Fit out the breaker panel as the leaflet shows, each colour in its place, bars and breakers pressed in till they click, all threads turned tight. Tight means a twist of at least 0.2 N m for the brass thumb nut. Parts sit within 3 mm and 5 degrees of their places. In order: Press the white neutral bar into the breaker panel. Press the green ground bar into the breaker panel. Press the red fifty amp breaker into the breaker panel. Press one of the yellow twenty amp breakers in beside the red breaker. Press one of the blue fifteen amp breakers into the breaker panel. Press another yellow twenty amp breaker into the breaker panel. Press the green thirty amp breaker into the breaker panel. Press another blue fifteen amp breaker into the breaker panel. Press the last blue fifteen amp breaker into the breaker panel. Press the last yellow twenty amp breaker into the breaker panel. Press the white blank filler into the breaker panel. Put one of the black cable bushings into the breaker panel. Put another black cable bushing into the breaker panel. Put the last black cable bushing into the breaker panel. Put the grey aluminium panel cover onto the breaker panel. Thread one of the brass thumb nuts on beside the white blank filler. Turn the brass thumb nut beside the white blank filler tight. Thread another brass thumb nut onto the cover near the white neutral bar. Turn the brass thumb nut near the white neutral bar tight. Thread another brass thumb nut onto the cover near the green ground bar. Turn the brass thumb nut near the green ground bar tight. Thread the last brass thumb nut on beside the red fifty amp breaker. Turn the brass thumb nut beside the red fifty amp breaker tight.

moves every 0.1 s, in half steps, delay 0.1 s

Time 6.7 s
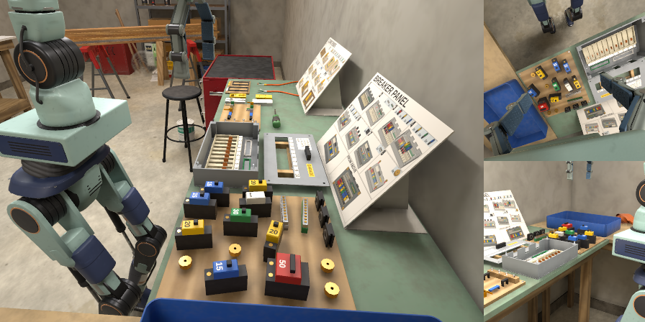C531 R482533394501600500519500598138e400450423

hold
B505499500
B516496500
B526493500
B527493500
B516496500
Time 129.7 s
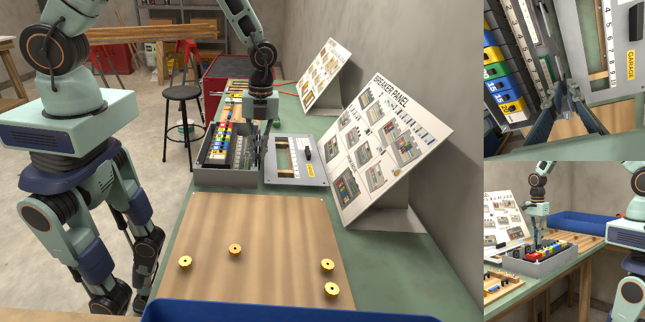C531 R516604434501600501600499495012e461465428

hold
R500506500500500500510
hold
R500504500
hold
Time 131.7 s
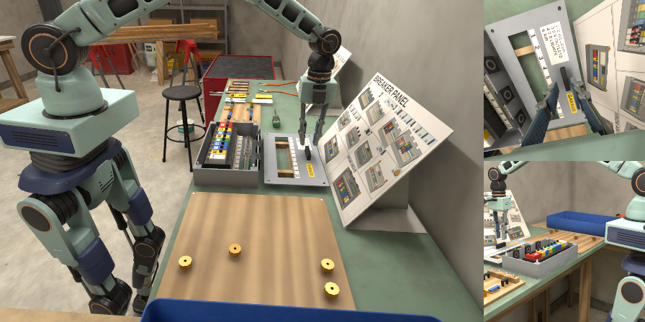C531 R557600452500600500600500495028e479491437

hold
hold
hold
R498518501
R498536501
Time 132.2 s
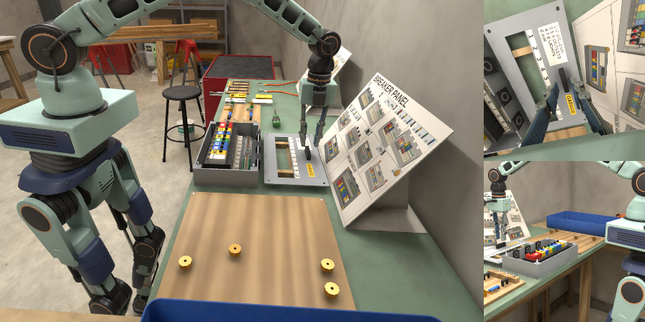C531 R557602452501600500600499495028e479492437

R500544500
R502538499
R500522500
hold
hold
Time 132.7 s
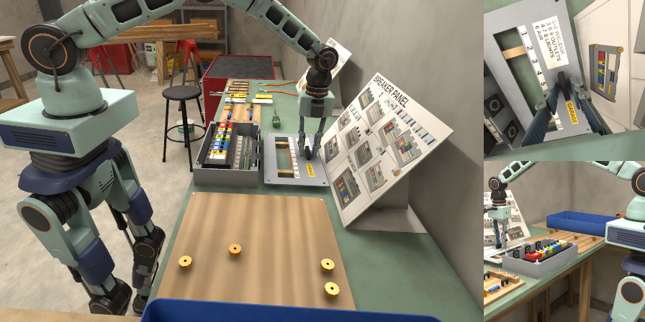C531 R557609452501600500600499495028e481496437

R500500500502500499472
hold
R500500500500500500500
hold
hold
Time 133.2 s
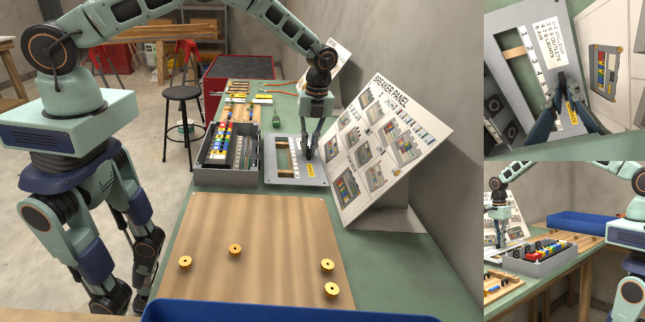C531 R557609452501600501600499495012e481496437

hold
hold
hold
hold
hold
R500474500
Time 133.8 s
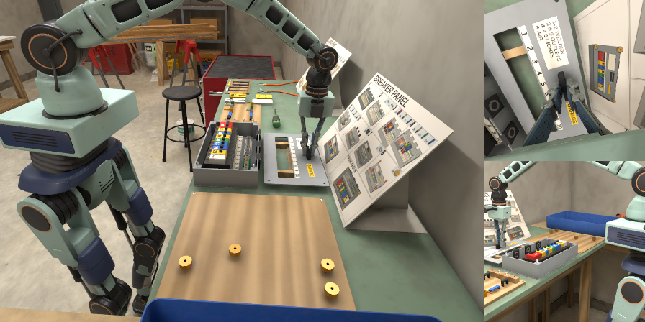C531 R557609452501600501600499495011e481496437

R500448500
R496418501
R486406501
R460416502
R430434502
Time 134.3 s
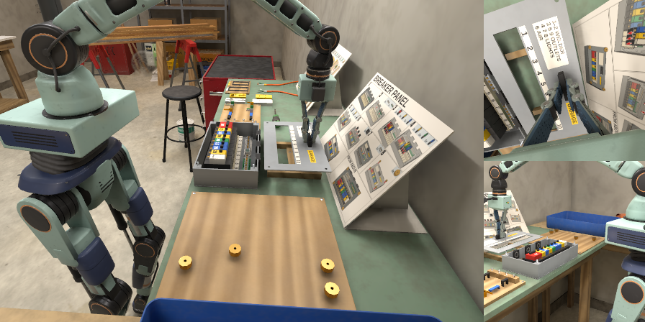C531 R555593452502600501600498495011e474482436

R405464503
R394484504
R385500505
R386504504
R386510504
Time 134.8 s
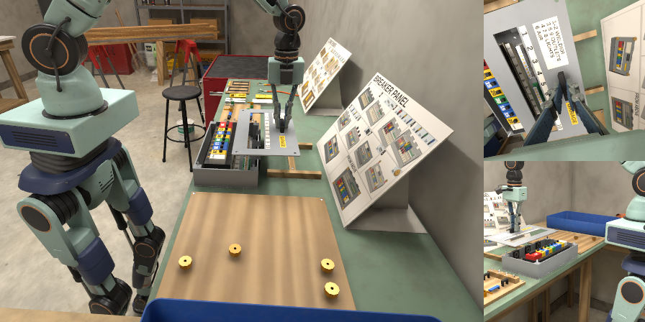C531 R528587453503600501600497495011e456462437

R396514504e458466494
R425520503e478482494
R458522501e496498501
R481520501
R493512500
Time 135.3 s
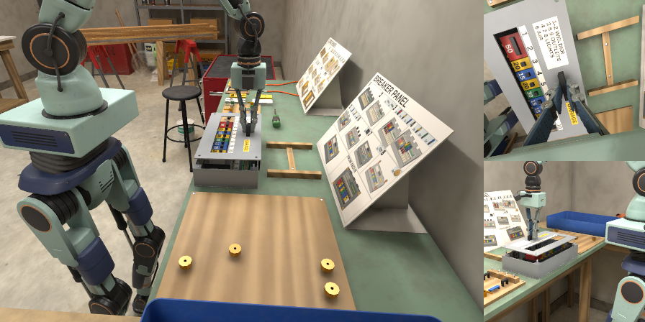C531 R508592454502600501600498495011e450457436

R500502500
hold
hold
hold
R500500500500500503500
R501504502
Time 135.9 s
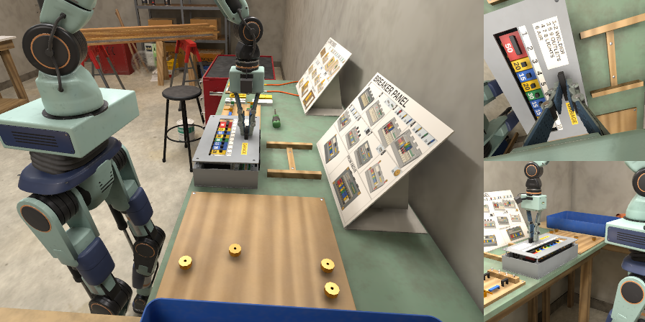C531 R507593454501600500600499495011e451458437

R501510502501500502500
R498514501
R499514498
R500514500
R499514498
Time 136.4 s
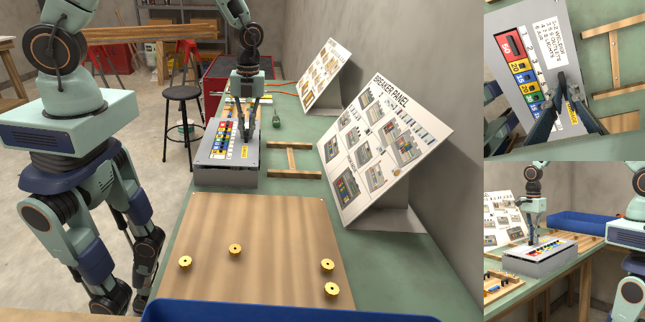C531 R508597454501600501600499495011e454460437

R499512498
R500506500
hold
hold
R500504500500500500513
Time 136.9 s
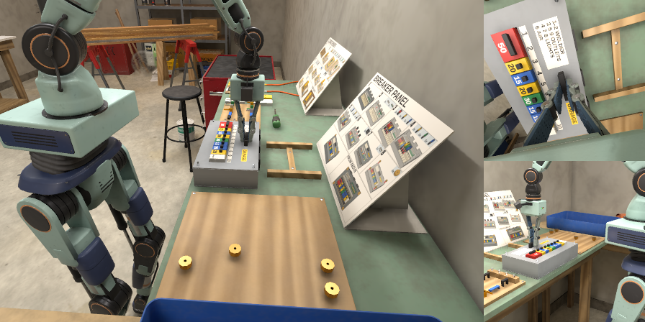C531 R507599454500600501600500495011e455461437

hold
hold
hold
R499486498500498500500
R498460494500496500500
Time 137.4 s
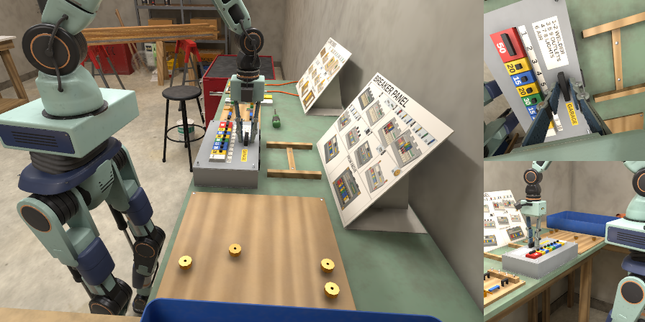C531 R507599454500600501600500496024e454460437

R492452469500482500515
R480466428500462500500
R470488395500446500500
R468502382500436500500
R467510380500434500500
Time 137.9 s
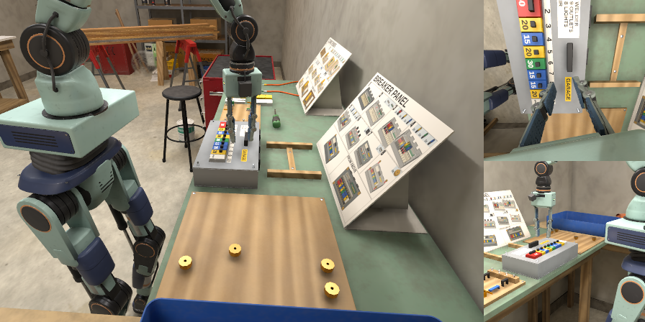C531 R502592434501600501594499533039e447454424

R468512382500436500500
R467514380498434501500
R467514380498434501500
R466514383498434501500
R467514380498434501500
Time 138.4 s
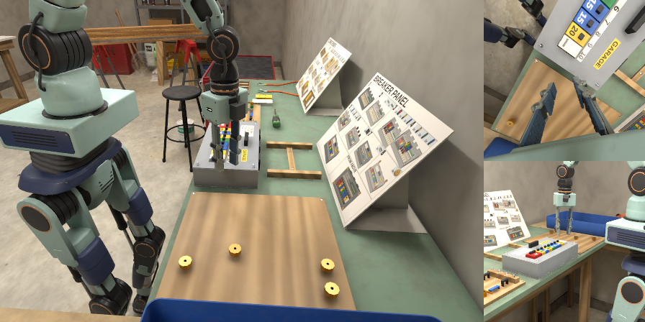C531 R493595402501600501558499581039e442453404

R468514382498436501500e476510421
R468512382500434500500
R467512378499434498500
R467514378499434498500
R468516382498434501500
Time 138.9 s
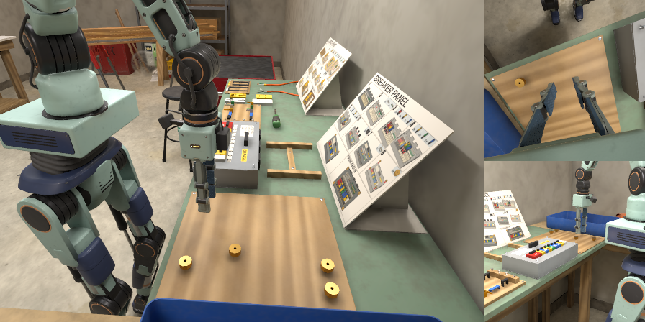C531 R484599369501600501501499600039e434457382

R468516385498436501500
R472522401497446500500
R481528430499462498500
R490526460499478498500
R497518485
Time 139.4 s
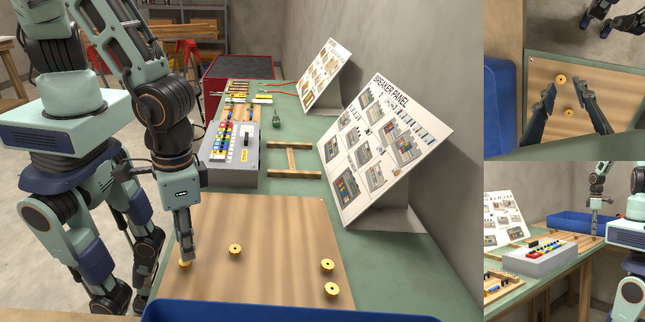C531 R478605347501600501460499591039e428465367

R499510498498498501500
hold
hold
hold
R500514500
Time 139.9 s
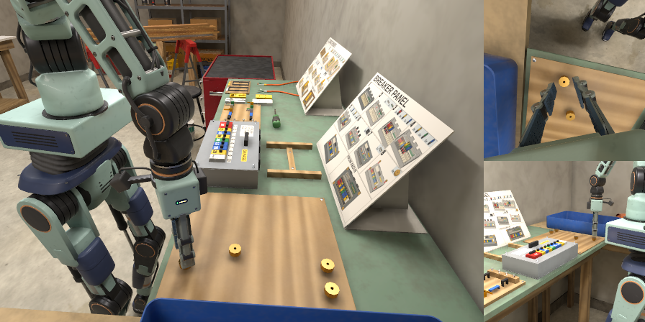C531 R478606346501600500459500591039e429466366

R499528498
R500532500
R500528500
R500516500
hold
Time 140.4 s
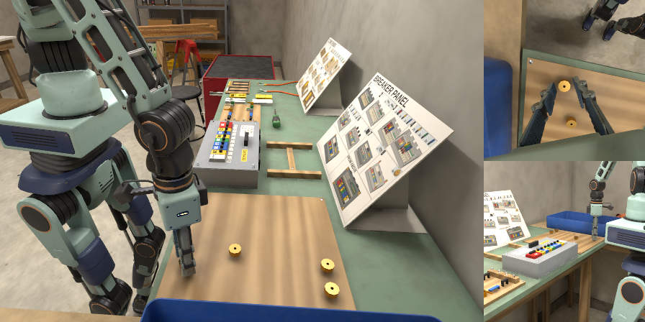C531 R477613346501600501459500591039e432470364

hold
R500500500500500500475
R500500500
hold
hold
hold
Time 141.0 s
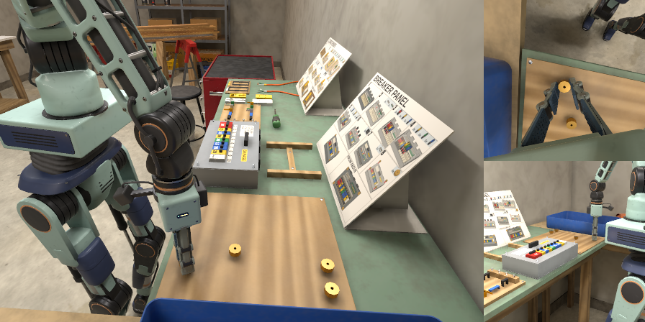C531 R477613346501600500459500591024e432470364

hold
hold
hold
hold
hold
R500482510500486500500
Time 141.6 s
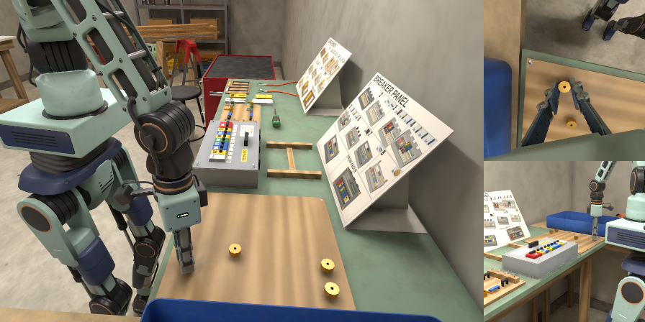C531 R477613346501600501459500591023e432470364

R499464523500468500500
R497464540500444500500
R499472556500420500500
R497478567500406500500e476482508
R496478570500400500500
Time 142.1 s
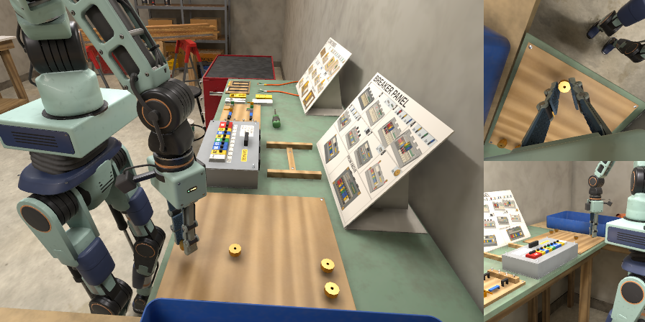C531 R477606356501600500421501561023e427464368

R496480570500398500500
R498482568500400500500
R496482570500400500500
R496480570501400502500
R496482570501400502500e485500493
